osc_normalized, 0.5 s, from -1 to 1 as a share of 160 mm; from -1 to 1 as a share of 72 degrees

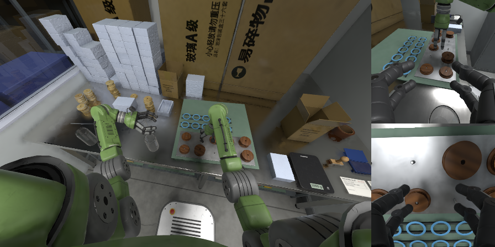R 521 -89 847, 1 0 -100, 0 100 0, 72, tips 19 -44 147, 18 44 146, -18 44 146, -18 -44 146. L 502 238 976, 16 -90 -40, -98 -18 0, 58, tips 18 37 146, 18 -37 146, -18 -37 146, -18 38 147. Base. Camera 108 11 1522, 61 8 -79, 13 -99 0

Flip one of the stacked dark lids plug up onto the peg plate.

[-0.320, 0.312, 0.003, 0.000, 0.000, 0.000, -0.15, 0.000, 0.000, 0.000, 0.000, 0.000, 0.000, 0.000, 0.000, 0.000, 0.000, 0.000, 0.000, -0.002, 0.002, 0.000, 0.000, 0.000, 0.000, 0.07, 0.000, 0.000, 0.000, 0.000, 0.000, 0.000, 0.000, 0.000, 0.000, 0.000, 0.000, 0.000, 0.000, 0.000, 0.000]
